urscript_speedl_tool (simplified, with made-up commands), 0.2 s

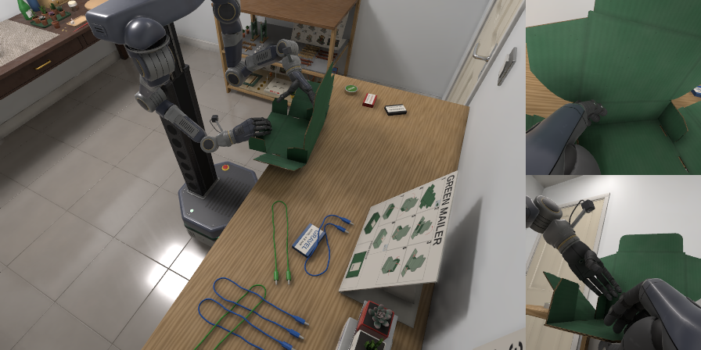R -28 841 948, 82 39 43, 51 -83 -22, 16, tips 15 30 124, 21 62 126, 4 61 126, -12 63 122, -28 65 109. L 91 760 951, -37 65 -67, -91 -12 39, 96, tips 15 27 114, 21 -121 115, 4 -122 116, -13 -122 112, -29 -118 91. Base. Camera 848, -4 77 63, 100 5 0

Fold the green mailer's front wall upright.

right: speedl(in_tool([0.016, 0.057, -0.015, 0.46, 0.00, 0.43]), a=5)
right: rq_move(232)
right: set_thumb([0.000, -0.004, 0.000])
right: set_index([0.000, -0.020, 0.000])
right: set_middle([0.000, -0.018, 0.000])
right: set_ring([0.000, -0.001, -0.002])
right: set_little([0.000, -0.018, 0.000])
left: speedl(in_tool([0.000, 0.000, 0.000, 0.00, 0.00, 0.00]), a=5)
left: rq_move(0)
left: set_thumb([0.000, 0.000, 0.000])
left: set_index([0.000, 0.000, 0.000])
left: set_middle([0.000, 0.000, 0.000])
left: set_ring([0.000, 0.000, 0.000])
left: set_little([-0.003, -0.007, -0.007])
set_base([0.000, 0.000, 0.00])
